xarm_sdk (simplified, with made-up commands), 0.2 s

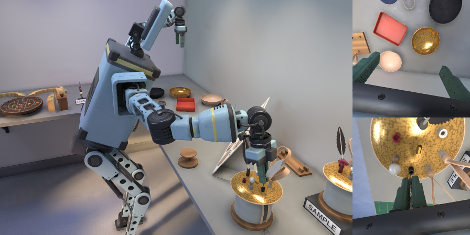R 420 -754 204, 12 -22 -97, 88 47 0, 6. L 455 437 421, 0 0 -100, 0 100 0, 110. Base. Camera -46 -1366 774, 23 87 -44, 97 -25 1
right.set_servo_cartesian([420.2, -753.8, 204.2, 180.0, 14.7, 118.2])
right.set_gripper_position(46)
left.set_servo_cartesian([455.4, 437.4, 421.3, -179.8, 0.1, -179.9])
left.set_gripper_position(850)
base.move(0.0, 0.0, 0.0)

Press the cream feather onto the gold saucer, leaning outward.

right.set_servo_cartesian([421.2, -753.0, 196.1, 180.0, 14.7, 118.2])
right.set_gripper_position(0)
